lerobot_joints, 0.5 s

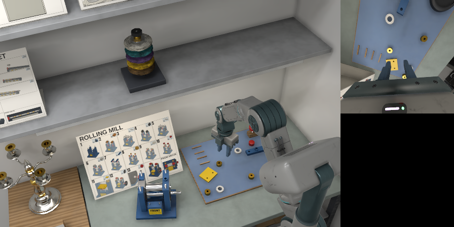R joints -12 31 -9 104 7 46 62, 560 42 143, 0 0 -100, -89 -45 0, 36. Torso joints 579. Base. Camera -442 553 1417, 71 -20 -68, -33 -94 -6
{"j1.pos": -11.7, "j2.pos": 31.2, "j3.pos": -9.2, "j4.pos": 103.9, "j5.pos": 6.9, "j6.pos": 45.5, "j7.pos": 62.2, "grip.pos": 32, "t1.pos": 579.3, "forward.pos": 0.0, "left.pos": 0.0, "turn_left.pos": 0.0}

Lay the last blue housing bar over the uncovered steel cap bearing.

{"j1.pos": 0.6, "j2.pos": 40.7, "j3.pos": -14.0, "j4.pos": 96.3, "j5.pos": 13.2, "j6.pos": 44.4, "j7.pos": 63.9, "grip.pos": 35, "t1.pos": 579.3, "forward.pos": 0.0, "left.pos": 0.0, "turn_left.pos": 0.0}
